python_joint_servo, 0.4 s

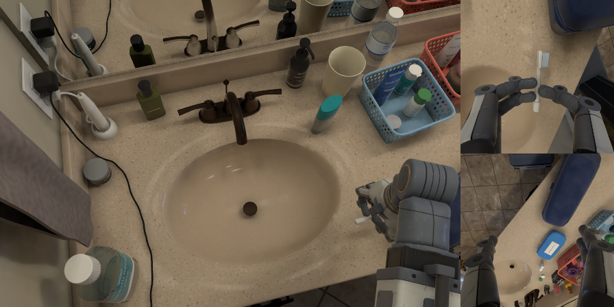R joints -18 107 269 0 -107 -72, 676 38 253, 0 0 -100, 0 100 0, 126, tips 0 -75 146, 12 74 147, -12 74 147. L joints 18 93 13 0 -91 35, 468 308 75, 3 0 -100, -60 -80 -2, 1, tips 0 10 129, 12 -8 130, -12 -9 130. Torso joints 679. Camera 168 460 859, 31 20 -93, 53 -85 -1
right.servo_j([-0.321, 1.865, 0.269, 0.000, -1.867, -1.251])
right.gripper.move(0.126)
right.move_thumb(0.000, -0.075, 0.146)
right.move_index(0.012, 0.074, 0.147)
right.move_middle(-0.012, 0.074, 0.147)
left.servo_j([0.322, 1.620, 0.013, 0.006, -1.591, 0.608])
left.gripper.move(0.001)
left.move_thumb(0.000, 0.010, 0.129)
left.move_index(0.012, -0.008, 0.130)
left.move_middle(-0.012, -0.009, 0.130)
torso.move(0.679)

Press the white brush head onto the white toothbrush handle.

left.servo_j([0.485, 1.705, 0.015, 0.001, -1.499, 0.717])
left.gripper.move(0.000)
left.move_thumb(0.000, -0.005, 0.119)
left.move_index(0.012, 0.005, 0.122)
left.move_middle(-0.012, 0.004, 0.122)
